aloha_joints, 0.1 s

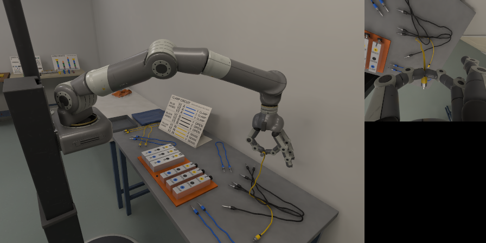R joints 53 61 29 51 -53 81 20, 626 -503 1169, 4 -9 -100, 31 -95 9, 0, tips 0 -13 158, 30 95 176, 0 8 161, -30 97 176. Torso joints 984. Base. Camera -81 -865 1619, 56 72 -41, 80 -60 3
[0.924, 1.066, 0.503, 0.894, -0.923, 1.417, 0.346, 0.00, 0.000, -0.013, 0.158, 0.030, 0.095, 0.176, 0.000, 0.008, 0.161, -0.030, 0.097, 0.176, 0.984, 0.000, 0.000, 0.000]

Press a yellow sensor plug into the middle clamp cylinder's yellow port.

[0.907, 1.004, 0.485, 0.860, -0.915, 1.494, 0.318, 0.00, 0.000, 0.002, 0.148, 0.030, 0.095, 0.176, 0.000, -0.017, 0.142, -0.030, 0.097, 0.176, 0.984, 0.000, 0.000, 0.000]
